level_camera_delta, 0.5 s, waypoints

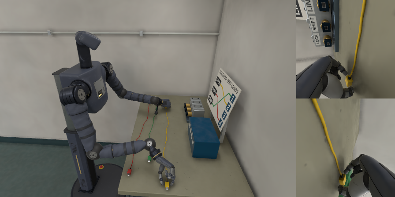R 99 841 635, -6 65 -76, 100 0 -8, 19, tips 15 23 124, 15 70 125, 6 44 74, -10 40 66, -21 39 60. L 166 841 1447, 6 64 76, -100 0 8, 20, tips 15 -22 125, 15 -71 125, 6 -43 74, -9 -41 66, -22 -39 60. Base. Camera 856, 0 46 89, 100 0 0

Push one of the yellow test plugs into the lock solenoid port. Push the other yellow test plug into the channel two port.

R500501500500500500490t500507500i500493500m500500500r499500500l501500500 L500501500500500500490t500492500i500507500m500500500r500500500l500500499 B500500500
